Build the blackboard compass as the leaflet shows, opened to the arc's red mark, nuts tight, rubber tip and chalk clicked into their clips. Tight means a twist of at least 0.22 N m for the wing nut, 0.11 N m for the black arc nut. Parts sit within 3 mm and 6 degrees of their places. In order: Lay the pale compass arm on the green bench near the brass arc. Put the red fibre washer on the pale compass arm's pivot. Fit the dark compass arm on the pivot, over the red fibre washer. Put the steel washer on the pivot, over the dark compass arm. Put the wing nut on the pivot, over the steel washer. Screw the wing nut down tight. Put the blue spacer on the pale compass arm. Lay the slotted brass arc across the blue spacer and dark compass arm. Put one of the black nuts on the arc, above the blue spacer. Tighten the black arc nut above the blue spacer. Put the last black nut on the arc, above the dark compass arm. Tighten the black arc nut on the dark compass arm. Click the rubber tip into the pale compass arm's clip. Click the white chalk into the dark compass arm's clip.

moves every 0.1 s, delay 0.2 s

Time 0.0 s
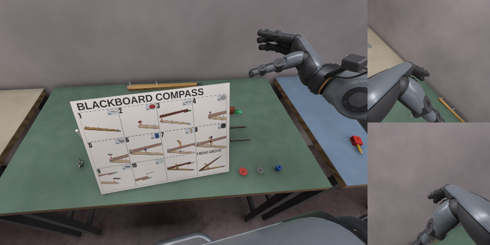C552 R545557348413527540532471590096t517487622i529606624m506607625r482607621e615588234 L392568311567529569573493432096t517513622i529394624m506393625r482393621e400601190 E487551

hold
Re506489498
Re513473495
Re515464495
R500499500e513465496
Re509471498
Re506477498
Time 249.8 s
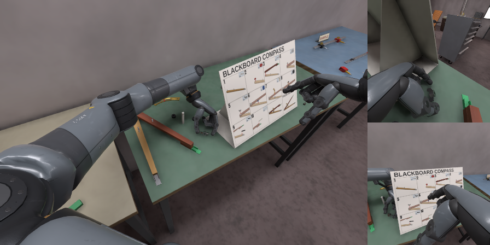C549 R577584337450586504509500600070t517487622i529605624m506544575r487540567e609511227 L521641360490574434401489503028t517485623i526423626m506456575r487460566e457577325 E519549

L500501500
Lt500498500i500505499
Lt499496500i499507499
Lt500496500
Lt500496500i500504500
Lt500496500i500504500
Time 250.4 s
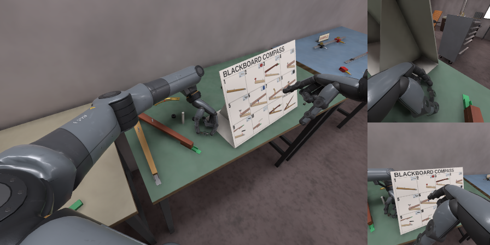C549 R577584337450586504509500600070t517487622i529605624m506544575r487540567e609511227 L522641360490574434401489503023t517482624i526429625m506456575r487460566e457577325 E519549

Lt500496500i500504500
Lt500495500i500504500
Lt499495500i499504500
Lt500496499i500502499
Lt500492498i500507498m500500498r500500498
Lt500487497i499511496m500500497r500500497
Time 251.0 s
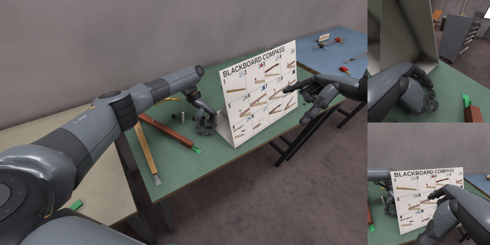C549 R577584337450586504509500600070t517487622i529605624m506544575r487540567e609511227 L521641360490574434401489503018t517479624i525434625m506456575r487460566e457577325 E519549

Lt500489498i499510497m500500497
L500500500t500488498i499511497m500500497r500500497
L500498500m500500497r500500497
L500495500t501487497i499511497m500500497r500500497
L500493500t502489498i499510497m500500497r500500497
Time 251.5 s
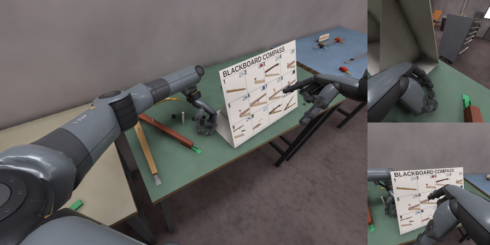C549 R577584337450586504509500600070t517487622i529605624m506544575r487540567e609511227 L521641360490574434401489503015t516477623i525435624m506456570r487460562e457577325 E519549

L500493500t503494499i500506499m500500497
Lt500500501i500500501m500500497r500499498
L500498500t500501501
Lt499501501i500498502m500500509r500500508
Lt499498501i500500502
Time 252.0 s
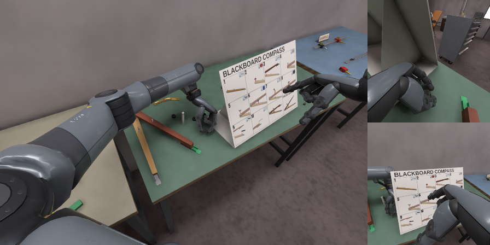C549 R577584337450586504509500600070t517487622i529605624m506544575r487540567e609511227 L522639360490574434401489503005t518470622i525442623m506456566r487459559e455576325 E519549

Lt500497501i500502501
Lt500496500i500505500m500500502r500500502
Lt500495500i499506500
Lt500495500i500506500
Lt500496500i500505499
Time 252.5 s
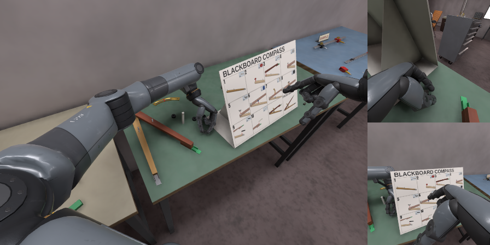C549 R577584337450586504509500600070t517487622i529605624m506544575r487540567e609511227 L521638360490574434401489503000t517466623i524444625m506456575r487460567e455576325 E519549

Lt500499500i500503499
Lt500496499i500505498m500500499r500500499
Lt500491497i499509496m500500497r500500497
Lt501488496i499512495
Lt501497499i500503499m500500497r500500497
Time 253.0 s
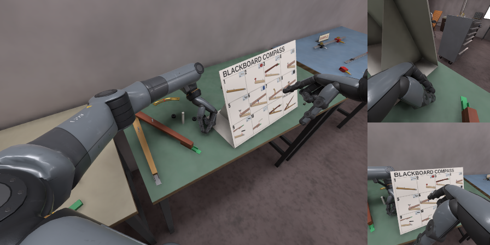C549 R577584337450586504509500600070t517487622i529605624m506544575r487540567e609511227 L521638360490574434401489503000t517463623i524450624m506456574r487460566e455576325 E519549

Lt501499500i500501500m500500497r500500497
Li500502500m500500497r500500497
Lm500500497r500499498
Lt501497499
Lt501496499i500503499
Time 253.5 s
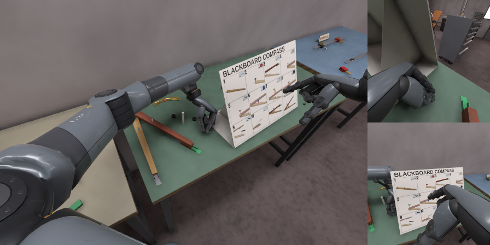C549 R577584337450586504509500600070t517487622i529605624m506544575r487540567e609511227 L521638360490574434401489503000t516463623i524451625m506456569r487459561e455576325 E519549

Lt501495499
Lm500500501
hold
hold
hold
Li500502499
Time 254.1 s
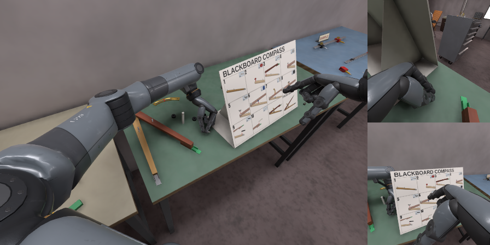C549 R577584337450586504509500600070t517487622i529605624m506544575r487540567e609511227 L521638360490574434401489503000t516462624i524451624m506456569r487459561e455576325 E519549

hold
hold
Lt500497499i500499500m500500501r500500501
Lm500500502r500501502
Lm500500503r500501503
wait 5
Li500498500
hold
hold
Lt501497499
hold
hold
Lt501496499
hold
Lm500500499
hold
hold
Lt501501500i501493502m500500501
Lt500512500i501481503m500500502r500500501
Lt500521500i502472502m500500503r500500503
Lt500520500i502472501m500500503
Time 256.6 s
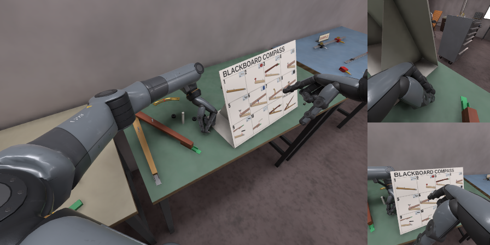C549 R577584337450586504509500600070t517487622i529605624m506544575r487540567e609511227 L521638360490574434401489503000t516464624i524450625m506456572r487460564e455576325 E519549

Lt500512499i501485497
Lt501504500
Li500500499
hold
hold
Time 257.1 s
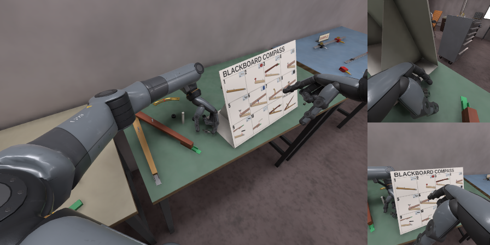C549 R577584337450586504509500600070t517487622i529605624m506544575r487540567e609511227 L521638360490574434401489503028t516485624i526423625m506456575r487460567e455576325 E519549

Lt500499500i500501500
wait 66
L501500501502501500500
L502499502504503499500
L503499503507505498500
L504499503509506498500
L503501503508505498500
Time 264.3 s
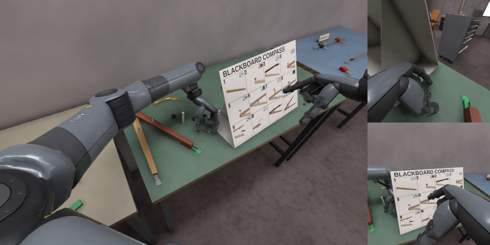C549 R577584337450586504509500600070t517487622i529605624m506544575r487540567e609511227 L522638361488578438401490507027t517484624i526424625m506456575r487460567e455575325 E519549

L502503502506504498500
L502505501504503499500
L501506500
L500505500
L500504500
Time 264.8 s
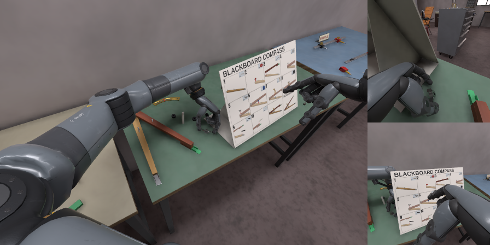C549 R577584337450586504509500600070t517487622i529605624m506544575r487540567e609511227 L523640362486584447401492512027t517484624i526424625m506456575r487460567e456575325 E519549

Lt500499500
hold
hold
hold
Lt500498500i500501500
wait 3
Lt499498499
hold
Lt499498499
hold
Lt499499500
hold
hold
Lt499499501
Lt499500501
Li500500499
hold
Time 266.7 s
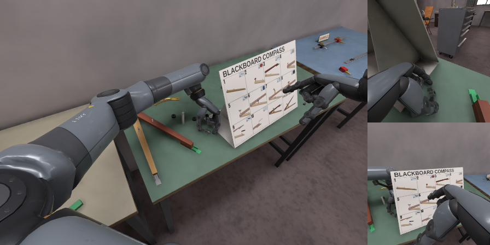C549 R577584337450586504509500600070t517487622i529605624m506544575r487540567e609511227 L524641363486584447401492512025t517482623i526425625m506456575r487460567e456576325 E519549

Li500499500
Lt499501500
hold
Lt499502500
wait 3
L499501500500502499500
L500502500499504498500
L501502501499505498500t498503499
hold
hold
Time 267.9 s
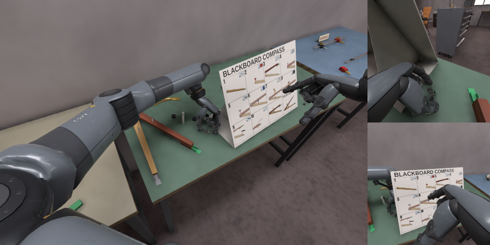C549 R577584337450586504509500600070t517487622i529605624m506544575r487540567e609511227 L524641363485584447402493516026t518483624i526424625m506456575r487460567e461575325 E519549

Lt497501500
Lt499496500i500505500
Lt499496501
Lt499496500i499505500
Lt499496500i500505500
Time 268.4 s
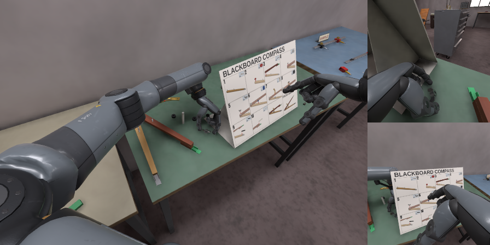C549 R577584337450586504509500600070t517487622i529605624m506544575r487540567e609511227 L524641363485584448402493518025t518483623i526426625m506456575r487460567e462575325 E519549

L500502499t499495500i500505500
Li500505500
Lt499495500i500505500
L500502499t499494500i500505500
Lt499497500i500501500
